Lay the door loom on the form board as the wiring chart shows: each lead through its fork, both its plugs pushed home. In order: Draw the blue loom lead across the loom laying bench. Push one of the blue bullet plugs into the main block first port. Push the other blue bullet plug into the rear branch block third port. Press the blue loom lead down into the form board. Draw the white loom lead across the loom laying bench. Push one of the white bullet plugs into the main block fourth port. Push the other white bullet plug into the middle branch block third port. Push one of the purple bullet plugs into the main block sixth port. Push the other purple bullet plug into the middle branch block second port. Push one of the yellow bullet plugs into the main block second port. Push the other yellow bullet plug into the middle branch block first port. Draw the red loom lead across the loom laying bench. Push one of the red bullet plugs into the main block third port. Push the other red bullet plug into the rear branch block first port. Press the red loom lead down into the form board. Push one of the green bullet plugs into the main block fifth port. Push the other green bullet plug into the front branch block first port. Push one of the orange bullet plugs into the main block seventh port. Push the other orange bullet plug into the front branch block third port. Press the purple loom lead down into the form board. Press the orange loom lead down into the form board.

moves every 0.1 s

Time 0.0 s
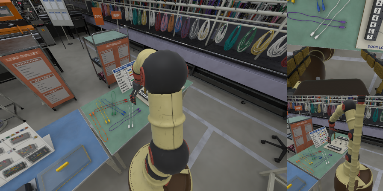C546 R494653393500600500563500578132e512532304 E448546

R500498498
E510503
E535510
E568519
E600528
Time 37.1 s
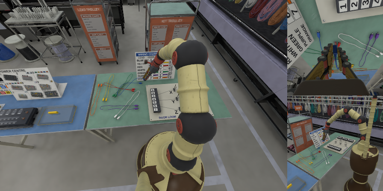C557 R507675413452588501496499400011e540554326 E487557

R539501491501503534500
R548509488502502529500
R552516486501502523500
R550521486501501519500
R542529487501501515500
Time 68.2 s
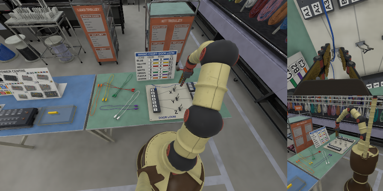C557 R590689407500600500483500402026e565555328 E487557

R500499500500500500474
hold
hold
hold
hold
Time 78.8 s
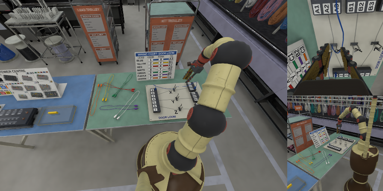C557 R597675407480598499506500400030e573554325 E487557

R481498498500504499500
R466498497500506498500
R455497497500508497500
R448497497500510497500
R445497497500511497500
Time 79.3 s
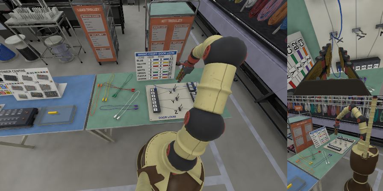C557 R578675407484599501492500400016e564549322 E487557

R443498496499512497500
R441498496499512497500
R439497496499511497500
R437497496499511497500
R436500496499511498500
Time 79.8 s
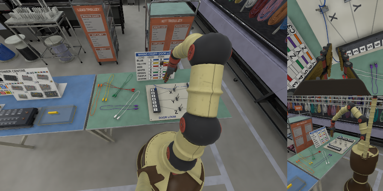C557 R547674406491600502472499404016e548545319 E487557

R436504496499511498500
R439509496499511498500
R442514496499510498500
R446518496499509498500
R450520496499508499500
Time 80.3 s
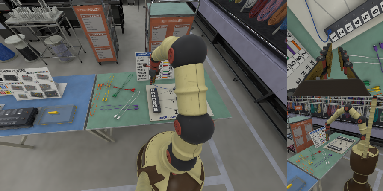C557 R517681405497600501455499411016e534547321 E487557

R454521497500507499500
R457521497500507499500
R459521497499506499500
R463520497499506500500
R472516498500504500500
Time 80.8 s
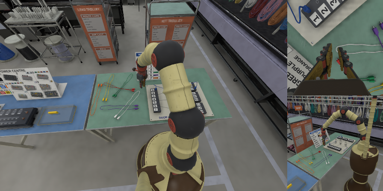C557 R496693404500600499445499416016e522555327 E487557

R483510498500503500500
R493503499
hold
hold
hold
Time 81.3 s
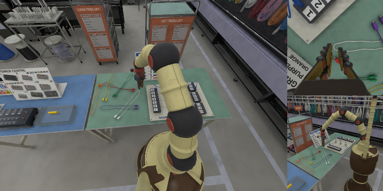C557 R493695404500600499444499417016e519557329 E487557

hold
hold
R502499499
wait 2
R502498500
hold
R501499500500499500500
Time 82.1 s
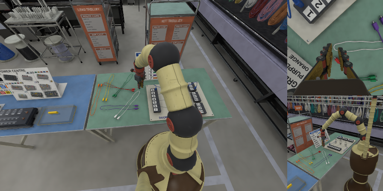C557 R493695404500600499444499417016e519557329 E487557

R498501501501494500500
R495506503501489500500
R493513506501483500500
R492521508500479500500
R493526507500481500500
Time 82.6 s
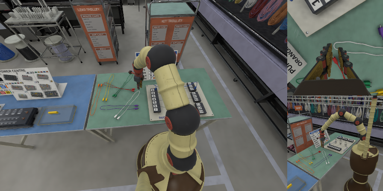C557 R490701407500600500464500407016e517561333 E487557

R495527505501487501500
R498525502501493501500
R500522499
R501517499
R501512499
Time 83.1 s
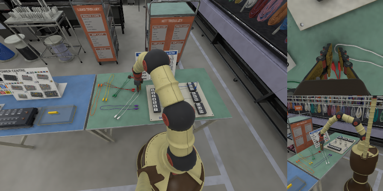C557 R489714408500600500476500403016e514570338 E487557

R501506500
R502503499
R502501499
hold
hold
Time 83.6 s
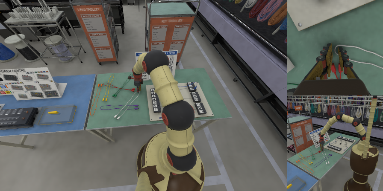C557 R489716409500600500476500403016e514571339 E487557

R502501499500500500492
R502501499500500500492
R502500499500500500492
hold
hold
R501500499501500500490
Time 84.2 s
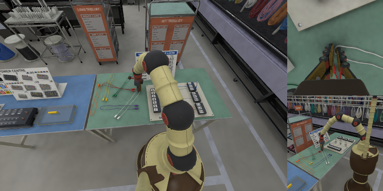C557 R489716408500600500476500403007e514571339 E487557

hold
hold
hold
hold
hold
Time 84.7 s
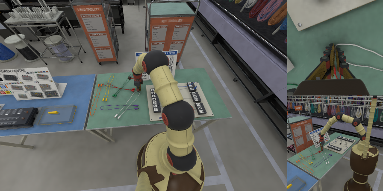C557 R489716408500600501476501403003e514571339 E487557

hold
hold
hold
hold
hold
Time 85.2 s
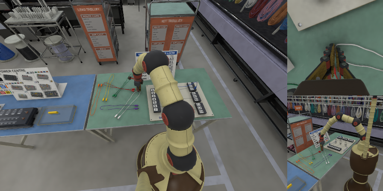C557 R489716408500600501476501403002e514571339 E487557

hold
hold
R501494498
R500487496499500500500
R497476491499498500500
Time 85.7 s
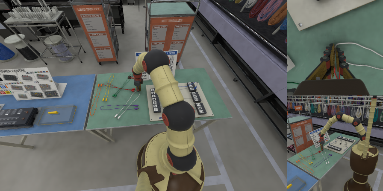C557 R488713407500600500476500403002e514570338 E487557

R493466486500494500500
R487453479500489499500
R483444471499484498500
R479435464499478498500
R476430458499473497500
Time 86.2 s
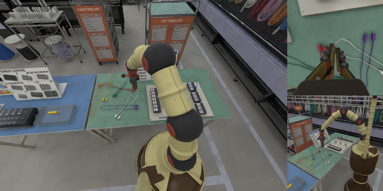C557 R480687394502600501503501400002e514553322 E487557

R474427455499470497500
R474427454499469497500
R475427455499469497500
R476427457500469497500
R479427463500469497500
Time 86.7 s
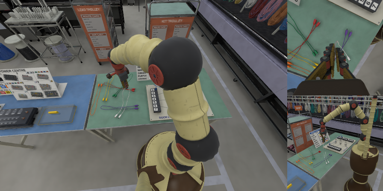C557 R466651373506600506555501416002e517535296 E487557

R483427470500469497500
R489428478501469498500
R493428485501468498500
R498431491501468498500
R500435496502469498500
